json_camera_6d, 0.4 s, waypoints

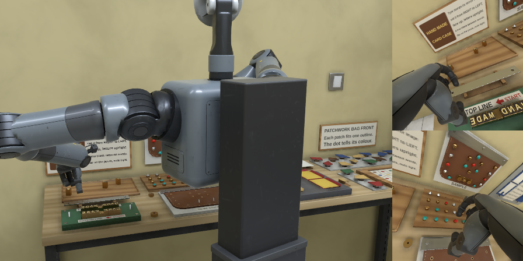R -83 117 1604, -15 97 21, 14 -19 97, 22, tips 18 20 108, 26 73 109, 6 44 75, -13 40 67. L -403 206 1424, 19 94 27, 46 16 -87, 21, tips 17 -20 107, 26 -72 109, 6 -44 74, -13 -40 66. Base. Camera 578, 0 -98 -21
{"right": {"position": [-0.083, 0.117, 1.604], "rotation": [-0.979, -0.174, 0.107, 0.140, -0.193, 0.971], "gripper": 0.022, "thumb": [0.018, 0.020, 0.108], "index": [0.026, 0.073, 0.109], "middle": [0.006, 0.044, 0.075], "ring": [-0.013, 0.040, 0.067]}, "left": {"position": [-0.403, 0.206, 1.424], "rotation": [0.867, -0.292, 0.405, 0.461, 0.158, -0.873], "gripper": 0.021, "thumb": [0.017, -0.020, 0.107], "index": [0.026, -0.072, 0.109], "middle": [0.006, -0.044, 0.074], "ring": [-0.013, -0.040, 0.066]}, "base": [0.000, 0.000, 0.000]}

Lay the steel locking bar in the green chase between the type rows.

{"right": {"position": [-0.211, 0.165, 1.542], "rotation": [-0.952, -0.144, -0.269, -0.240, -0.188, 0.952], "gripper": 0.023, "thumb": [0.018, 0.020, 0.108], "index": [0.027, 0.073, 0.109], "middle": [0.006, 0.044, 0.074], "ring": [-0.013, 0.040, 0.067]}, "left": {"position": [-0.448, 0.217, 1.453], "rotation": [0.900, -0.264, 0.346, 0.399, 0.183, -0.899], "gripper": 0.023, "thumb": [0.017, -0.019, 0.107], "index": [0.026, -0.073, 0.109], "middle": [0.006, -0.044, 0.075], "ring": [-0.013, -0.040, 0.067]}, "base": [0.000, 0.000, -0.001]}
